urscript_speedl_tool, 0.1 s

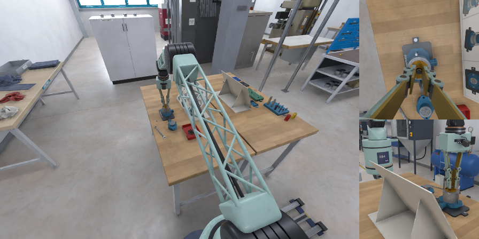R -128 722 1039, 0 100 0, 100 0 7, 17. Camera 858, 0 66 75, 100 0 0

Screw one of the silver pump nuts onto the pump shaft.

speedl(in_tool([0.000, 0.000, 0.000, 0.00, 0.00, -0.07]), a=5)
rq_move(243)
